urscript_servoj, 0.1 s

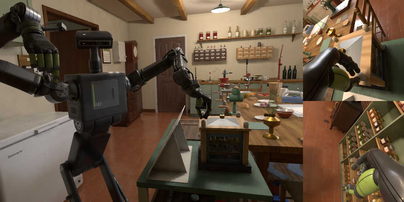R joints 10 117 25 109 112 -79 29, 375 -358 487, 0 0 -100, 100 0 0, 22, tips 15 21 124, 15 72 125, 6 43 74, -10 40 66, -21 39 60. L joints -56 147 51 100 83 -88 120, 519 264 266, -2 3 -100, -47 -88 -1, 5, tips 15 -35 124, 24 -55 126, 7 -56 126, -10 -40 66, -21 -39 60. Torso joints 435. Base. Camera 1015 -582 514, -70 70 -17, 71 70 -4
servoj([0.1804, 2.0467, 0.4411, 1.9086, 1.9525, -1.3710, 0.5111]) # right
rq_move(198) # right
set_thumb([0.015, 0.021, 0.124]) # right
set_index([0.015, 0.072, 0.125]) # right
set_middle([0.006, 0.043, 0.074]) # right
set_ring([-0.010, 0.040, 0.066]) # right
set_little([-0.021, 0.039, 0.060]) # right
servoj([-0.9696, 2.5615, 0.8861, 1.7430, 1.4479, -1.5360, 2.0936]) # left
rq_move(242) # left
set_thumb([0.015, -0.035, 0.124]) # left
set_index([0.024, -0.055, 0.126]) # left
set_middle([0.007, -0.056, 0.126]) # left
set_ring([-0.010, -0.040, 0.066]) # left
set_little([-0.021, -0.039, 0.060]) # left
set_torso([0.435])
set_base([0.000, 0.000, 0.0000])

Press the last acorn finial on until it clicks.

set_middle([0.006, 0.043, 0.075]) # right
servoj([-0.9735, 2.5636, 0.8852, 1.7428, 1.4462, -1.5337, 2.0975]) # left
rq_move(255) # left
set_thumb([0.015, -0.040, 0.124]) # left
set_index([0.024, -0.051, 0.126]) # left
set_middle([0.007, -0.051, 0.126]) # left
set_base([0.000, 0.000, -0.0001])
